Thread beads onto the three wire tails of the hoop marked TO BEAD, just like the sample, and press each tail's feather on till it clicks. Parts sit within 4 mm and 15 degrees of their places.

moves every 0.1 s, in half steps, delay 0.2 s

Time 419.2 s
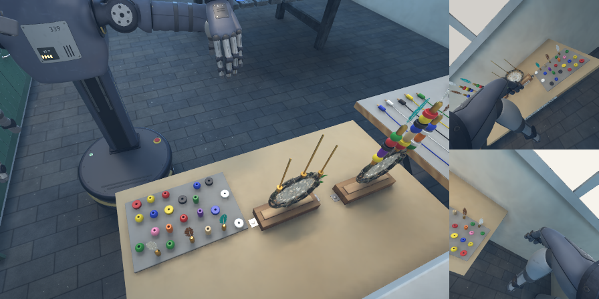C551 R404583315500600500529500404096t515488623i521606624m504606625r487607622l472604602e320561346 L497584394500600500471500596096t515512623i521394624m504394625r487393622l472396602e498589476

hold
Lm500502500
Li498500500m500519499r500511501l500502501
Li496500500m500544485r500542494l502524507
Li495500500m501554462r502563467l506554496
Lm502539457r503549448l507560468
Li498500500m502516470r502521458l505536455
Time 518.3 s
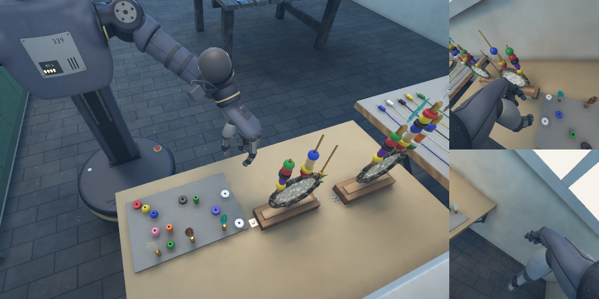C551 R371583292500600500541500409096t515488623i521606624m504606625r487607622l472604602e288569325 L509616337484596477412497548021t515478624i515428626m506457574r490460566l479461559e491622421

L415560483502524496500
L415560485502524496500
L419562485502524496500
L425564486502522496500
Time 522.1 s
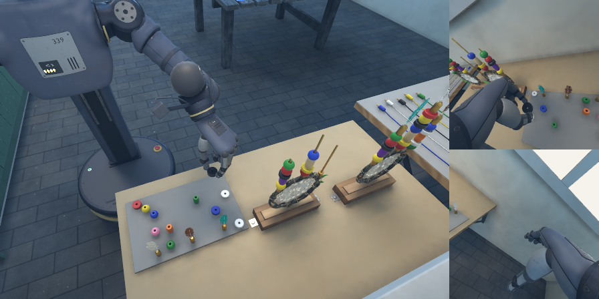C551 R371583292500600500541500409096t515488623i521606624m504606625r487607622l472604602e288569325 L497618331488598482417500555012t515474625i516437626m506456568r490459561l479460555e487625415

L580430504500476498500
L580430504500478500500
L580430502500478500500
L580430500500478498500
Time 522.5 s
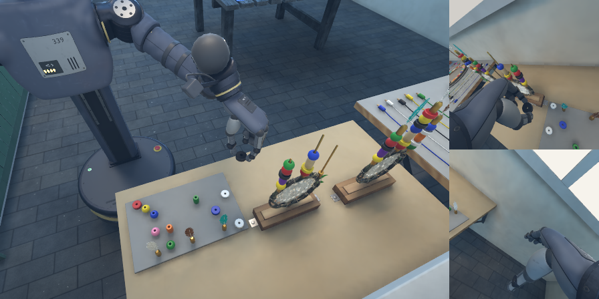C551 R371583292500600500541500409096t515488623i521606624m504606625r487607622l472604602e288569325 L514603332491598481409500541012t515474625i516437626m506456568r490459561l479460555e492613410

L578430500500478498500
L576430498500478498500t502493498i501507498r499499499l500500499
L575430494500478498500t502492498m500499499r499499498
L565436491500484498500t502491498i501509497m500499498r500499498l500500498
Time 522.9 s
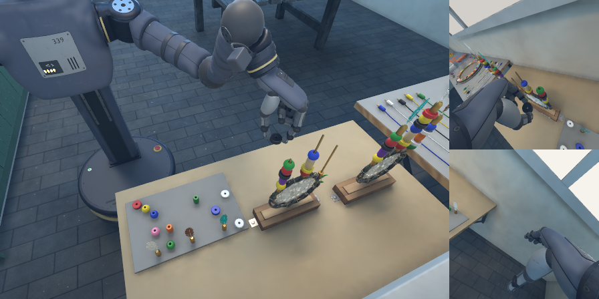C551 R371583292500600500541500409096t515488623i521606624m504606625r487607622l472604602e288569325 L532588332494598480403499525012t515474625i516437626m506456568r490459561l479460555e494599404

L549446488498492498500t501490498m500500497r500499498l500499498
L531464488498496498500m500500497r500499498l500499498
L515478489r500499498l500499498
L507490493t500492498i500508498
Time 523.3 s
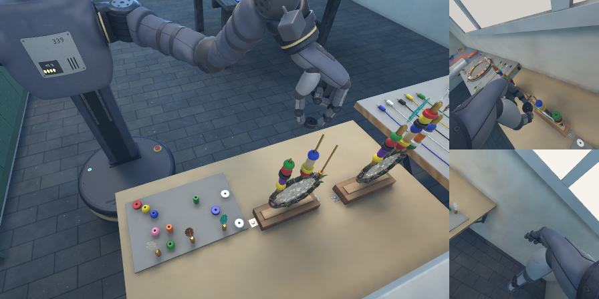C551 R371583292500600500541500409096t515488623i521606624m504606625r487607622l472604602e288569325 L544576330496598480401500516012t516474624i516438625m506456565r490458558l478459553e493582398

L502496494t500495499i500505499l501500500
Lm500500502r500501502l501501502
Lm500500503
Lr500501502l500501502
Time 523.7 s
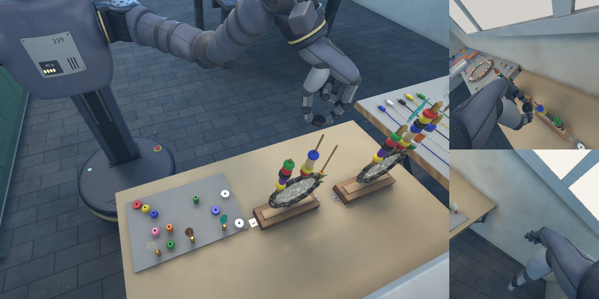C551 R371583292500600500541500409096t515488623i521606624m504606625r487607622l472604602e288569325 L546574329497598480401500515012t516474624i515437626m507456564r490457557l478458552e492578397

hold
hold
L505500482m500501501r500500501
L509502467502500498500
L507506468
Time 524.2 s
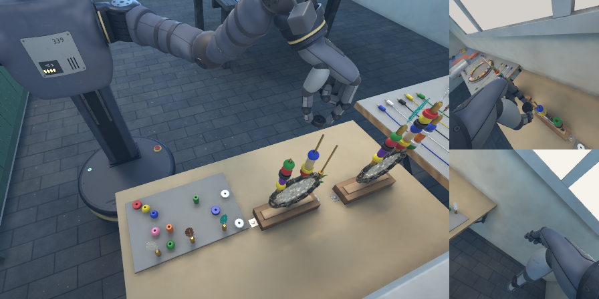C551 R371583292500600500541500409096t515488623i521606624m504606625r487607622l472604602e288569325 L546574329497598479401500515012t516474624i515437626m507456566r490459559l478460554e492578397

L505510484
L506512496
L506512502
L502510502
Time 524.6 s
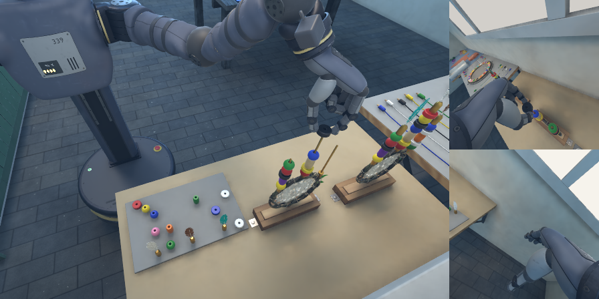C551 R371583292500600500541500409096t515488623i521606624m504606625r487607622l472604602e288569325 L547575323498598481401501515012t516474624i515437626m507457567r490459560l478460554e489574393

L498506500
hold
hold
hold
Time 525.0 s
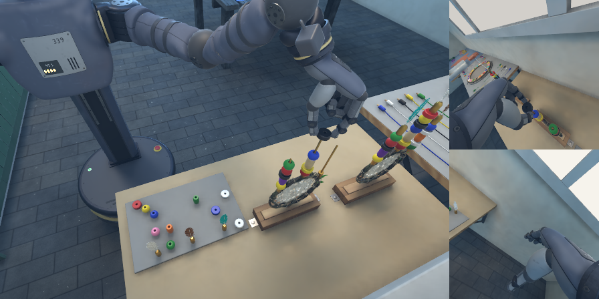C551 R371583292500600500541500409096t515488623i521606624m504606625r487607622l472604602e288569325 L548577323498598480401501515012t516474624i515437626m507457567r490459560l478460554e490576394

L500516500
L500534500
L502548500
L502548500t500496499i501505499l500500501
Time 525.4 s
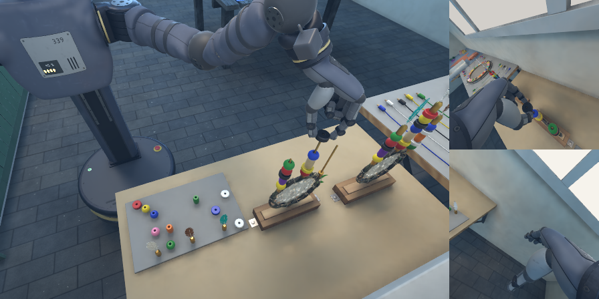C551 R371583292500600500541500409096t515488623i521606624m504606625r487607622l472604602e288569325 L548579323498598480401501515012t516474624i515437626m507457567r490459560l478460554e490577394

L500536500t500499500i500502500l500500501
L500520500t500501500i500499500l500500499
L500508500t500502500i500498500l500500499
L498502502t500503500i500497500
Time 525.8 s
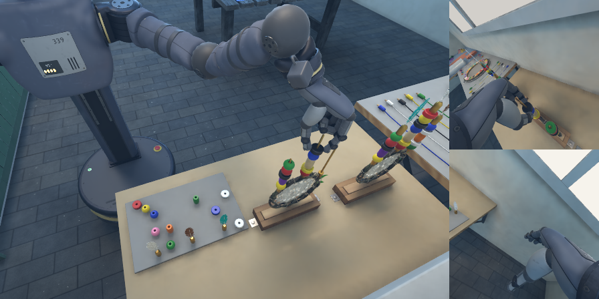C551 R371583292500600500541500409096t515488623i521606624m504606625r487607622l472604602e288569325 L548588323498598480401501515013t516474624i515436626m507457567r490459560l478460555e491585396

L495494512t500504500i499496500e509504515
L490488525i500493499m500500502r500500502l501501502
L484486545t500501500i500495499m500501503r500502503l501501504
L475488556m500501504r500501504
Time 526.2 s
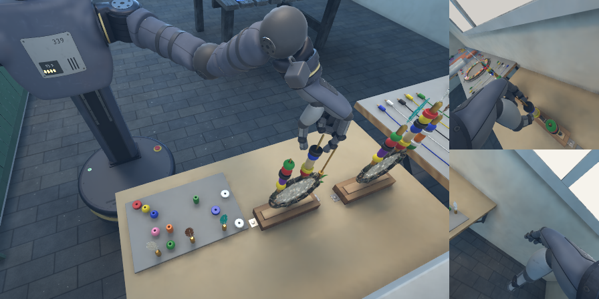C551 R371583292500600500541500409096t515488623i521606624m504606625r487607622l472604602e288569325 L547588325498598480401501515018t515478624i515432626m507457567r490459560l478460554e492586397

L461502559500510502500m500500504r500501503l500500503
L446518550498520502500t500499500m500499504r500500503l500500502
L431536529498530504500t500494499i501504499m500499502r500500501l500500501
L425546508500536504500t500499500i500502500r500500501l500500501
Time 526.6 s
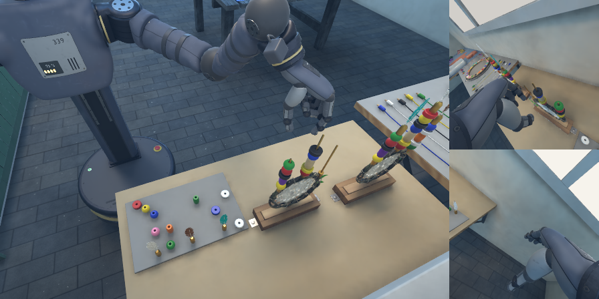C551 R371583292500600500541500409096t515488623i521606624m504606625r487607622l472604602e289569325 L541587336497598480402501520021t515478624i515428625m507457572r490460565l479461558e496593405

L422550492500540504500t500497500i500503500r500499500
L423552486500540506500t499502501i499499501
L423552484498540506500t500501500
L423550482498538504500
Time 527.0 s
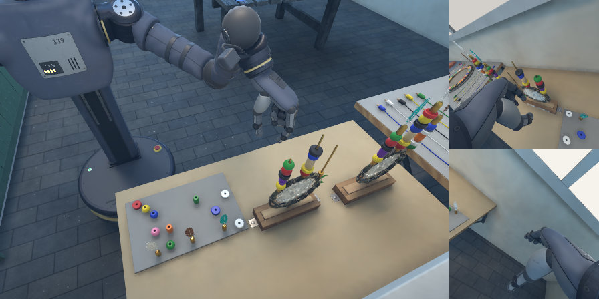C551 R371583292500600500541500409096t515488623i521606624m504606625r487607622l472604602e289569325 L525597337490597480410500544016t515475624i515431625m507457574r490460566l478461560e497606413

L425550480498538504500r500501500
L425550480498538504500
L426552478498540504500
L426552478500540504500
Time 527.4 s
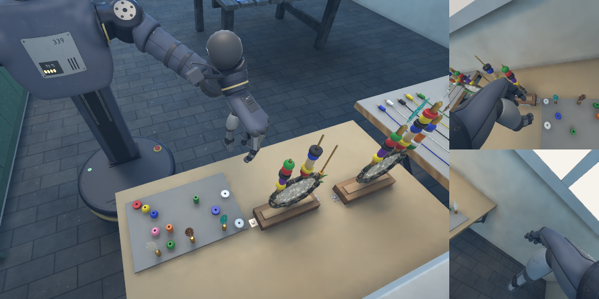C551 R371583292500600500541500409096t515488623i521606624m504606625r487607622l472604602e289569325 L508608333482597483427498568019t515476624i515429626m507457574r490460566l478461560e493616415

L428552478500538506500
L426550478498538506500
L426550478498538504500
L426550478498538504500
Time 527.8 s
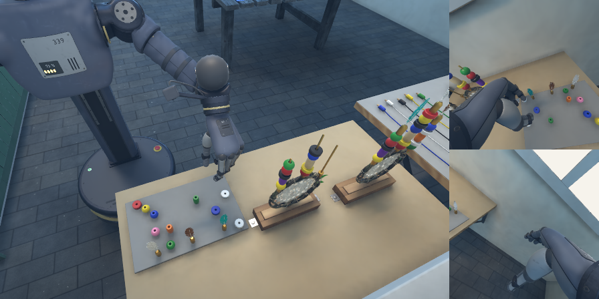C551 R371583292500600500541500409096t515488623i521606624m504606625r487607622l472604602e289569325 L492619329475596488449497586019t515476624i515429626m507457574r490460566l478461560e489623416

L425550480498538504500
L423550482498538504500
L423550484498538504500
L423550484498538504500
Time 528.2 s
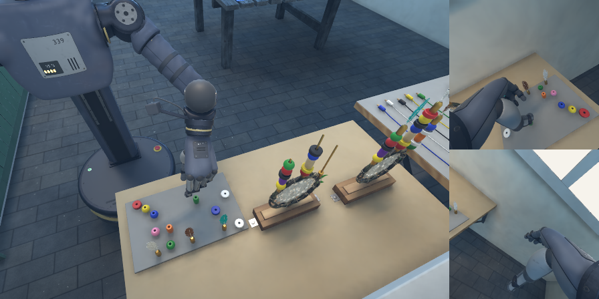C551 R371583292500600500541500409096t515488623i521606624m504606625r487607622l472604602e289569325 L476629324470595495475498597019t515476624i515429626m507457574r490460566l478461560e484630415

L421550486498538504500
L425546490498536504500
L436538497498528504500
L452528500498518502500
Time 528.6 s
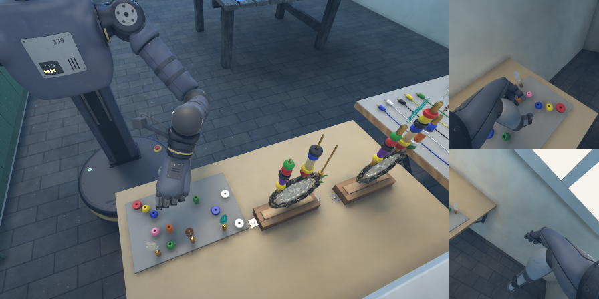C551 R371583292500600500541500409096t515488623i521606624m504606625r487607622l472604602e289569325 L459640321467594502504499600019t515476624i515429626m507457574r490460566l478461560e478635413

L472514502
L488504501
hold
hold
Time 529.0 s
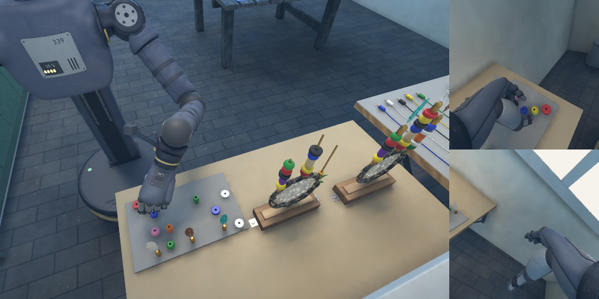C551 R371583292500600500541500409096t515488623i521606624m504606625r487607622l472604602e289569325 L450645321467594505515500599019t515476624i515429626m507457574r490460566l478461560e474638412

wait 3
L488516501
L478532502
L482540503
L494538502
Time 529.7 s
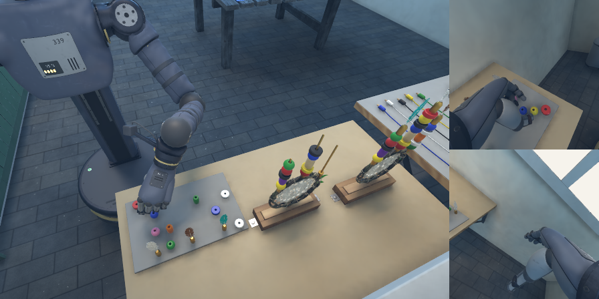C551 R371583292500600500541500409096t515488623i521606624m504606625r487607622l472604602e289569325 L449646321467594505515500599019t515476624i515429626m507457574r490460566l478461560e473638413

L498532502
L500520500t500496500i500506500
L500510500
L500504500t500496500i501507499
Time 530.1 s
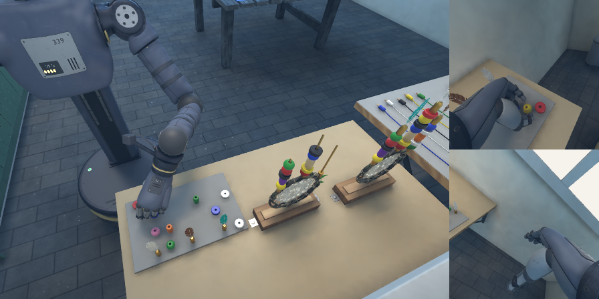C551 R371583292500600500541500409096t515488623i521606624m504606625r487607622l472604602e289569325 L446654322466594505515500599019t515476624i515429626m507457574r490460566l478461560e471641416

L500502500t500496500i501507500
Lt500496500
Lt500499499i500501499
L500498500t500495498i501505497m500500499r500499499l501500499
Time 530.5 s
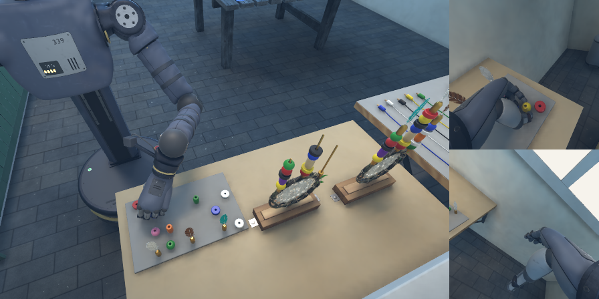C551 R371583292500600500541500409096t515488623i521606624m504606625r487607622l472604602e289569325 L446656322466594505515500599011t515472624i515436626m507457574r490460566l478461560e471642416

L500488500t500492498i501507497m500500497r500500497l501500497
L504474502
L516452503500498500500m500500497r500500497l501500497
L530436504500494500500m500500497r500500497
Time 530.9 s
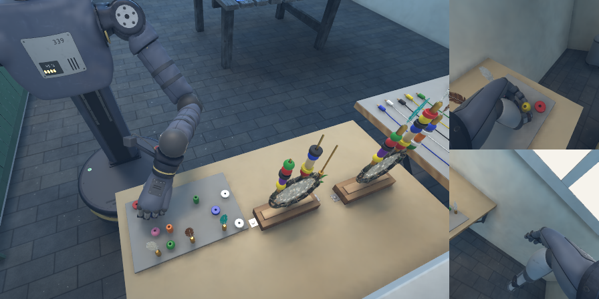C551 R371583292500600500541500409096t515488623i521606624m504606625r487607622l472604602e289569325 L446655322466594505515500599009t515471624i516438625m507457573r490460564l479461558e471642416

L546426506500482500500t501493498m500500497l500500498
L555426509500470500500m500500497r500500497l500500498
L563430509500464500500
L565434509500462500500m500500497r499499497l500499498
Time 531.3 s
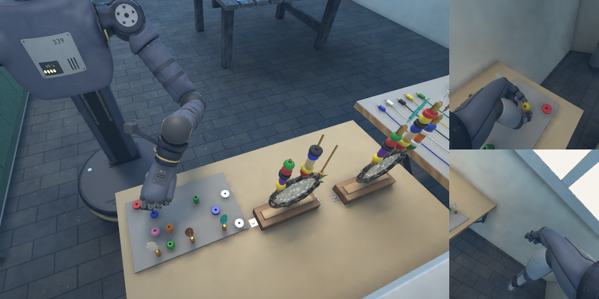C551 R371583292500600500541500409096t515488623i521606624m504606625r487607622l472604602e289569325 L452643322466594503509500600009t515471624i516438625m507456569r491460561l479461555e475637414

L569438510500462500500
L571442510500464500500m500500497l500499498
L573444510500464500500
L575446512500464500500m500499498r500499499l500499499
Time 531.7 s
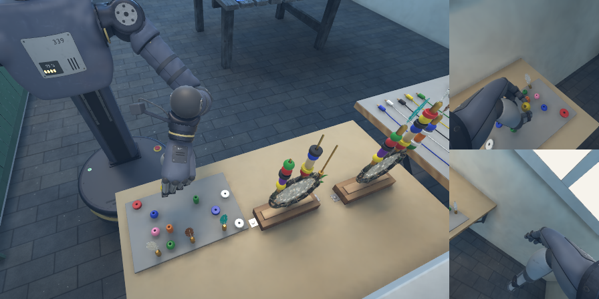C551 R371583292500600500541500409096t515488623i521606624m504606625r487607622l472604602e289569325 L466628324467594493481500598008t515470624i516438625m507456565r490460558l479460553e481632414

L577448512502464500500
L575448510500464500500
L575448510500462500500t502493499r500498499
L577450510500462500500
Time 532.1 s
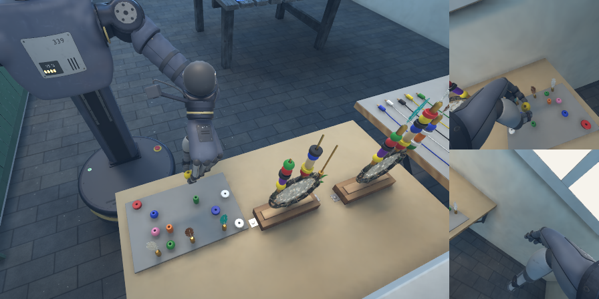C551 R371583292500600500541500409096t515488623i521606624m504606625r487607622l472604602e289569325 L483617326469594485456500590009t515470624i516438625m507455563r490459557l478459551e486626414

L579450510500464500500
L577452510500464500500
L577450510500462498500
L577450510500462498500
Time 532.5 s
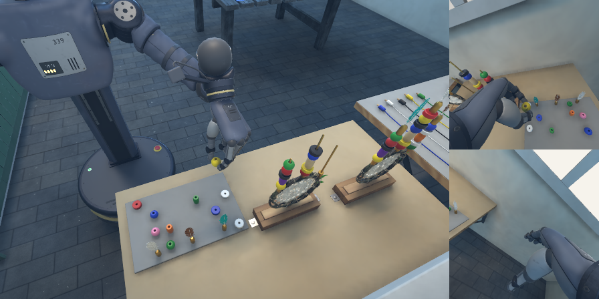C551 R371583292500600500541500409096t515488623i521606624m504606625r487607622l472604602e289569325 L497607328473594478435500576009t516471624i516438625m507455563r490457556l478458551e491619413

L576450508500464498500
L576450506502464500500
L576450506500462500500
L576448506500462498500
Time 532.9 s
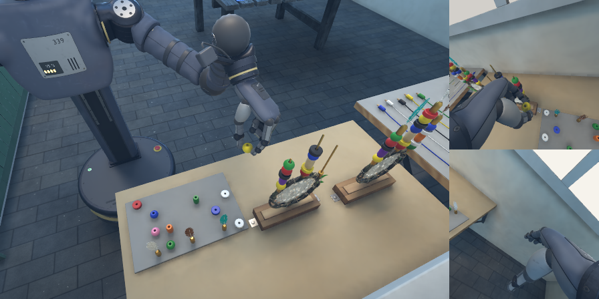C551 R371583292500600500541500409096t515488623i521606624m504606625r487607622l472604602e289569325 L516595330482594471415500553009t516471624i516438625m507455563r490457556l478458551e494609411

L574448504500464498500
L572446500500466500500
L565450495500474500500
L553456492500484498500
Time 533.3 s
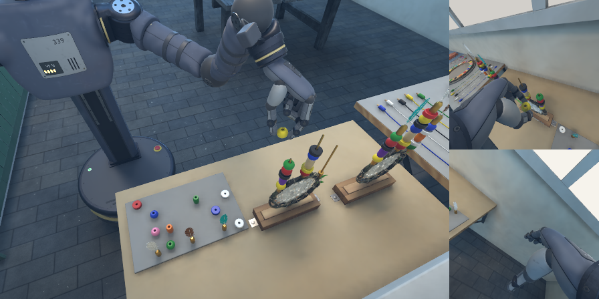C551 R371583292500600500541500409096t515488623i521606624m504606625r487607622l472604602e289569325 L533584331490594467404500528009t516471624i516438625m507455563r490457556l478458551e496597406

L535468491
L519480493t500493498
L508488495
hold
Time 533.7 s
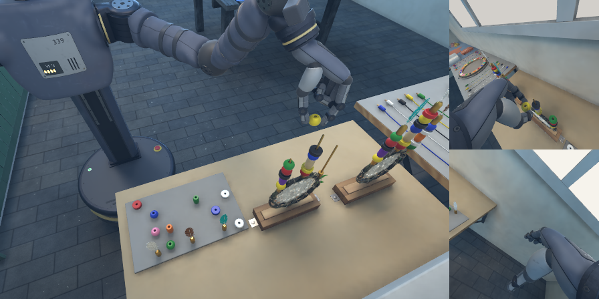C551 R371583292500600500541500409096t515488623i521606624m504606625r487607622l472604602e289569325 L545575330494594467401499515009t516471624i516438625m507455563r490457556l478458551e495585401

L500498498
hold
hold
hold
hold
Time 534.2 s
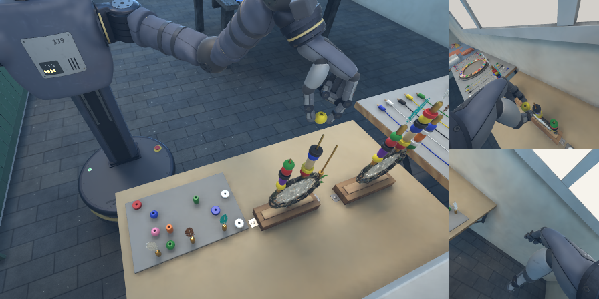C551 R371583292500600500541500409096t515488623i521606624m504606625r487607622l472604602e289569325 L546573329495594467401500516009t516470624i516438625m507455563r490457556l478458551e494583400

L508502479503500512500
L513504463506500525500
L507506468505500518500
L503508484
L504510496
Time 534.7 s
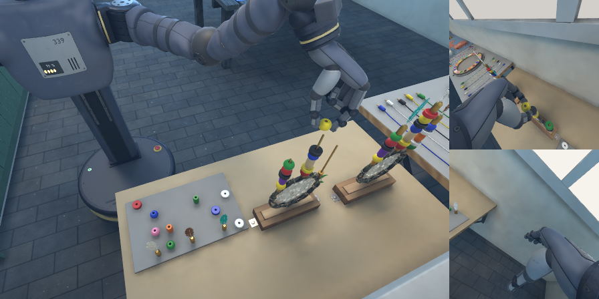C551 R371583292500600500541500409096t515488623i521606624m504606625r487607622l472604602e289569325 L547574324484594469402489516009t516470624i516438625m507455563r490457556l478458551e492575396

L504512500
L502510500
L500506500
hold
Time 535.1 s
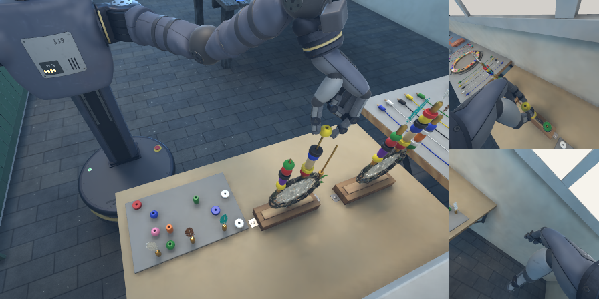C551 R371583293500600500541500409096t515488623i521606624m504606625r487607622l472604602e289569325 L548577323484594469402488515009t516470624i516438625m507455563r490457556l478458551e490574395

hold
L500500500
hold
L500504500
L500528500
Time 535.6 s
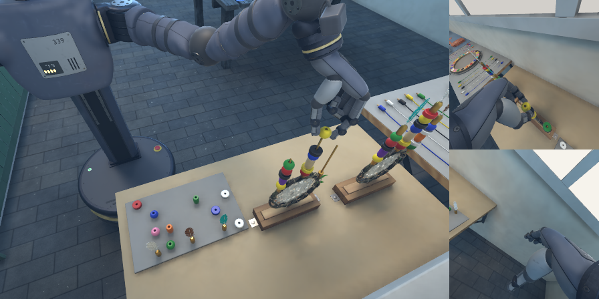C551 R371583292500600500541500409096t515488623i521606624m504606625r487607622l472604602e289569325 L548577323484594469402488515009t516470624i516438625m507455563r490457556l478458551e491575395

L500550500t500495499i501505499
L502546500t500498500i500502500
L502526500t500501500i500499500
Lt500502500i500498500
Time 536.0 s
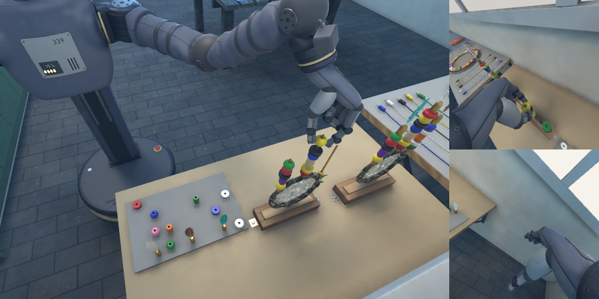C551 R371583292500600500541500409096t515488623i521606624m504606625r487607622l472604602e289569325 L548584323484594469402488515009t516471624i516437625m507455563r490457556l478458551e492580396

L498500504t500503500i500497500
L499496514t500503500i500497500
L502496528t500503500i500497500m500501504r500501502l500501502
L500496548i500497500m500501506r500502506l500501503
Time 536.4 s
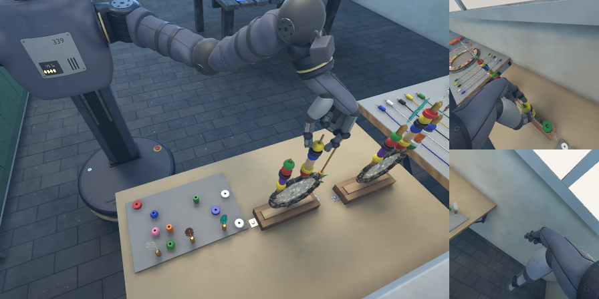C551 R371583292500600500541500409096t515488623i521606624m504606625r487607622l472604602e289569325 L548586323484594469402488515014t515473624i516435625m507455563r490457556l478458551e492583397

L491498561m499500507r500501505
L465512561500502500500m499500506l501502503e522556550
L436528553500506500500t500503500i500497500m500500502r500500502l501502503e516572555
L413542531500508498500m500500502r500500502l501501503
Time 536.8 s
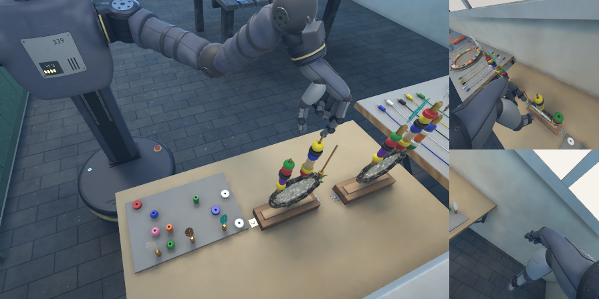C551 R371583292500600500541500409096t515488623i521606624m504606625r487607622l472604602e289569325 L546585334484594469402489515017t515476624i516431625m506456569r490459561l478460554e495589403

L401548510500510498500m500500502r500500502
L396552498500510500500r500500502l500500502
L394552491500510500500m500500502r500500502
L397552490500510498500
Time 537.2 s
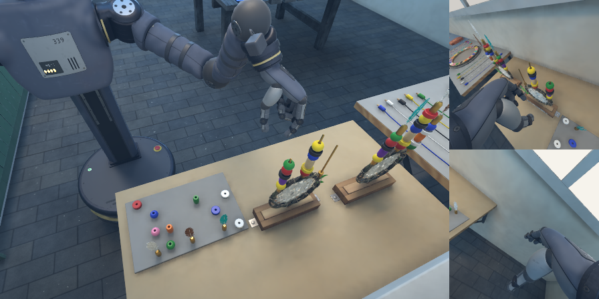C551 R371583292500600500541500409096t515488623i521606624m504606625r487607622l472604602e289569325 L528594339485594469403491521021t515478624i516429625m506457573r490459564l479461558e496604412

L397552488498510498500r500501501l500500501
L397552488498510498500
L399552486500510498500r500501501
L399552486500510500500
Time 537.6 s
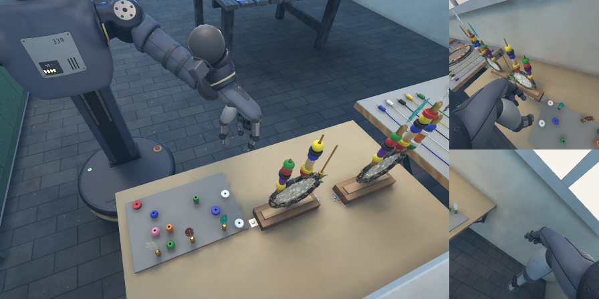C551 R371583292500600500541500409096t515488623i521606624m504606625r487607622l472604602e288569325 L506605337485594469404493527021t515478624i516428625m506457574r490459565l478461559e491617413

L399552486500510500500e468540497
L401552486498510498500
L401552486498510498500
L401552486498510498500
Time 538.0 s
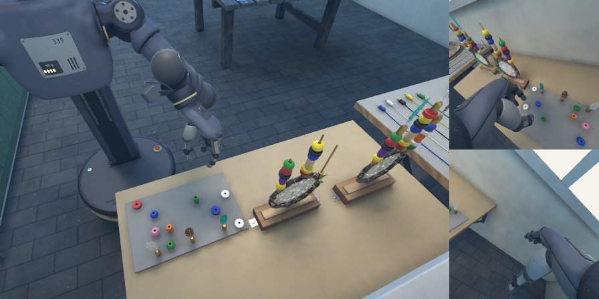C551 R371583292500600500541500409096t515488623i521606624m504606625r487607622l472604602e288569325 L484616334484594470406495534021t515478624i516428625m506457574r490460566l478461559e484627412

L401554486500510498500
L403556486500510498500
L403556486498510498500
L405560486498510498500e462530499
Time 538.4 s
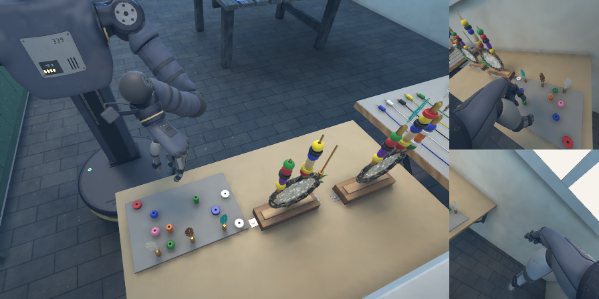C551 R371583292500600500541500409096t515488623i521606624m504606625r487607622l472604602e288569325 L463628332484594470409497541021t515478624i516428625m506457574r490460566l478461559e475635411

L411560487498510498500
L435554491498508498500
L458542495
L480526498
